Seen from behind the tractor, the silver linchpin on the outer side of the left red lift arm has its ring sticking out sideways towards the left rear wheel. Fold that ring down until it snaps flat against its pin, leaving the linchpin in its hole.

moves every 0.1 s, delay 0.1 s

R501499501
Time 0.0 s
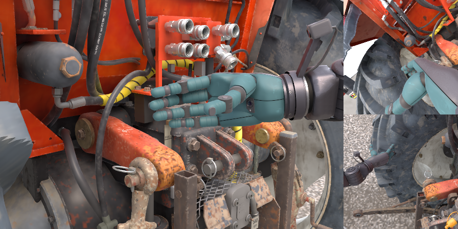C512 R504520365421512440440503580093t515490622i521603619m504605623r487605619l472601598e581520358

Rt507504501i500503499m500501500
Rt534523501i501509496m500510498r500504498
Rt556553489i503523487m500522492r498514493l497504497
Rt551578469i505529479m500531485r497523486l494509493
Rt515586455i504526478m501534477r496529478l491515487
Rt485565461r497520483l492515485
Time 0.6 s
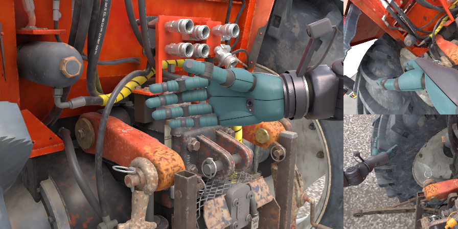C512 R504520365421512440440503580073t572538613i524625607m504627616r486619613l469606596e581520358

Rt480533480i501503497m500509492l495506494
Rt488510495m500499501r499505495l498502498
Rt494497506i501492508m500476518r500493506l499499501
Rt491489513i503488511m500422520r502450524l502478515
Rt483483516i502478516m501397491r506404505l511438515
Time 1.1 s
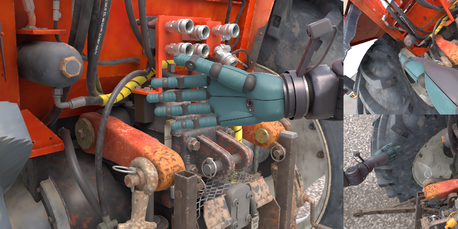C512 R504520365421512440440503580024t559600578i527636597m504642606r483639596l461618584e581520358

Rt477482512i502483512m501413460r508404471l518420490
Rt483489506i500489507m501456458r500438455l515436468
Rt490495502i500493504r500478469l512471469
Rt498497501m500497491r502494484
Rt499498500m500498493
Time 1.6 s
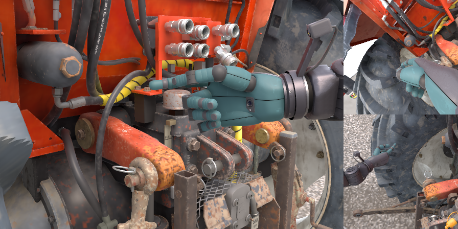C512 R504520365421512440440503580000t534580595i529614614m505531581r490528577l479530573e581520358

R500502504502501497500r501499494l501499497
R498505508507503493500t500499500i500499500l502500497
R496508514511505489500
R495511518512505487500l502500497
R494513521513506487500
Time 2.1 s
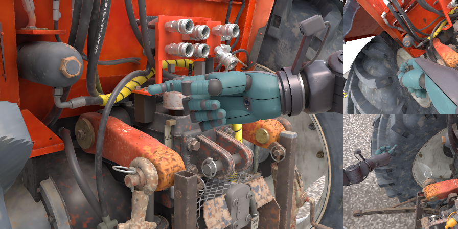C512 R503523368420524445444501583000t533578595i529610616m505529574r492526569l481529567e580518359

R492514523514506486500l501500498
R491514524513506486500
R491515525513506486500
R492515525514506486500
R492515524514506486500
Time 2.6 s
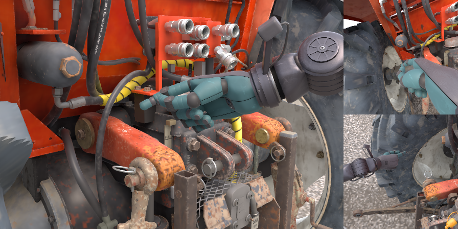C512 R498531380425555463451493587000t533578595i529610615m505529574r492526568l481529565e571513362

R492515524513506486500
R492516524513506486500
R492516524514506486500
R491516523514506486500
R491517523514506486500
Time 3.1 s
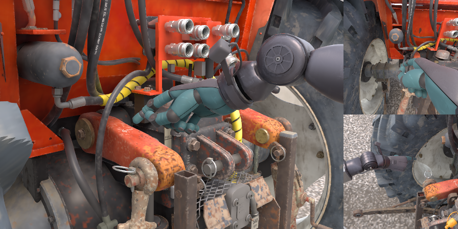C512 R494541393440579486457483589000t533578595i529610615m505529574r492526568l481529565e560513364

R492518523513506486500
R492520522513506486500
R493521521514506486500
R494519518514506486500
R495518515514506486500
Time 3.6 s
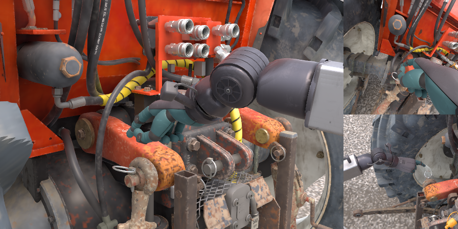C512 R489551405461591513461471587000t533578595i529610615m505529574r492526568l481529565e545518365

R496514511513506487500
R497511507511505489500
R499506505507503493500
R500502503503501497500
hold
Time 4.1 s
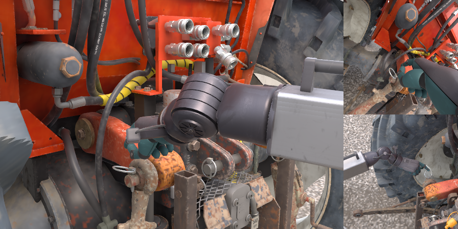C512 R488559411483592535462461584000t533578595i529610615m505529574r492526568l481529565e534524362

hold
R501500500500500500500
hold
R499503499
R495509496
R492513493
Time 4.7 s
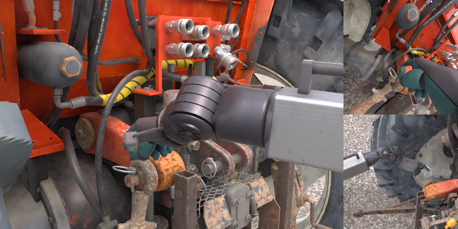C512 R487559411484592536461461583000t533578595i529610615m505529574r492526568l481529565e533525361

R491515492
R492516493
R494516494
R496516496
R499517498
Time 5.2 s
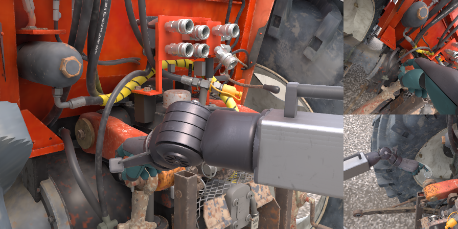C512 R483567406484592536461461583000t533578595i529610615m505529574r492526568l481529565e529532358

R501519501
R503518503
R505516505
R507514507i500499501
R506509506
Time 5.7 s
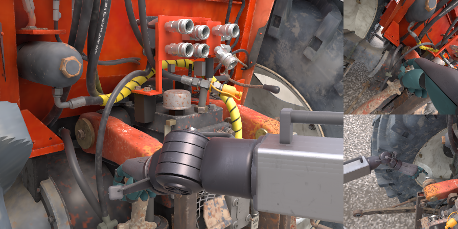C512 R483577406483592536461461583000t533578595i529610615m505529574r492526568l481529565e529540358

hold
hold
hold
Ri500501499
hold
R501499502
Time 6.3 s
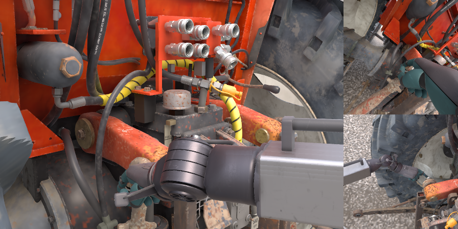C512 R484579408483592535461461583000t533578595i529610616m505529574r492526568l481529565e530542359

R502499502
hold
hold
R501497500
R501487494
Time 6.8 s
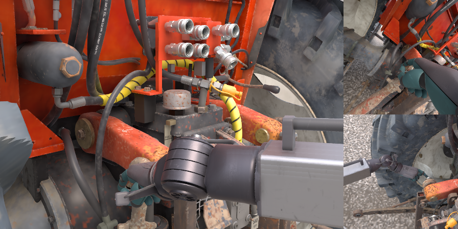C512 R485579408483592535461461583000t533578595i529611615m505529574r492526568l481529565e530542359

R503475487
R509464480
R516458475
R522456472
R524458473
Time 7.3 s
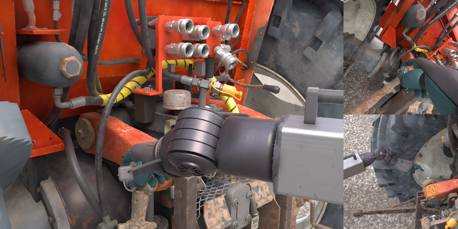C512 R487567401483592536461461583000t533578595i529611615m505529574r492526568l481529565e534530351

R522461475
R518468479
R511481489
hold
hold
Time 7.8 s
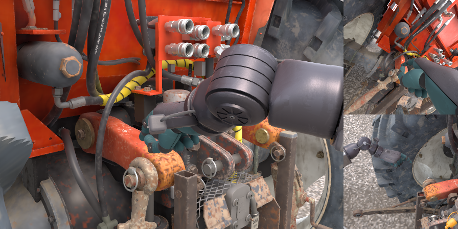C512 R498548388483592536461461583000t533578595i529611615m505529574r492526568l481529565e544516341

hold
hold
Rt499493507i499499501m500501505r500500501
R501499501t496470523i496497502m500508522r499501515l500501503
Rt491440529i494494503m499536543r497520542l498510525
Rt485426520i494494503m499566542r494552551l493538540
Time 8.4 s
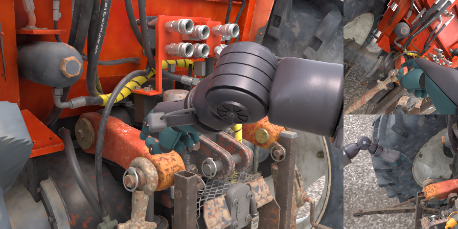C512 R498547388483592536461461583000t532569604i528610616m505530582r492526572l481529565e544516341

Rt487445507i496496502r497573534l489562531
Rt490465498m499541506r498560510l492560509
Rm500519499r501526499l498538494
Rt498493498m500510499r500511497l501515494
Rr500505499l502506497
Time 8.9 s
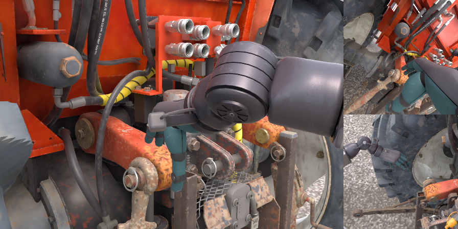C512 R498547388483592536461461583093t515492623i521604619m504601624r487600621l470596602e544515341

hold
hold
hold
hold
hold
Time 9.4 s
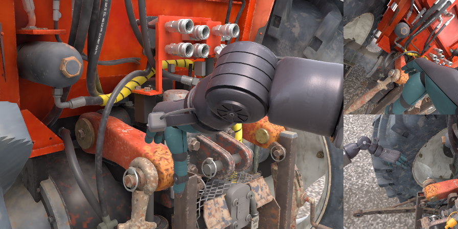C512 R498547388483592536461461583093t515490622i521604619m504605623r487605620l472601598e544515341

hold
hold
hold
hold
hold
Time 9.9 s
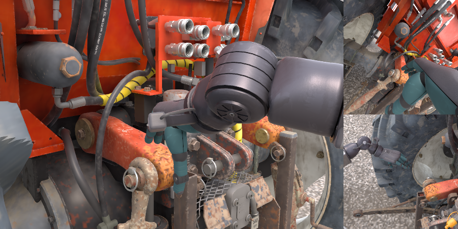C512 R498547388483592536461461583093t515490622i521604619m504605623r487605620l472601598e544516341

done
